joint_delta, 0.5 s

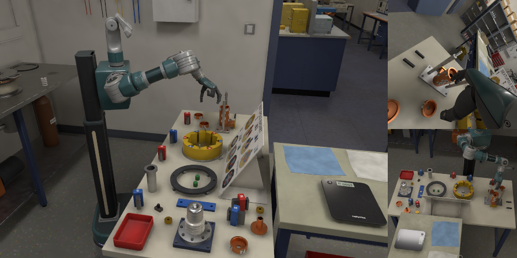R joints 113 8 -111 95 77 -89 102, 545 48 957, -6 -18 -98, 94 -35 1, 80, tips 14 -1 124, 24 94 126, 6 94 126, -10 40 63, -22 40 57. Torso joints 622. Base. Camera 220 -1532 1601, 13 88 -46, 99 -15 0

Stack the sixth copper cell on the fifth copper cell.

R439504443574430526607501t500500500i500500500m500500500r500500502l500500501 T499 B500500500
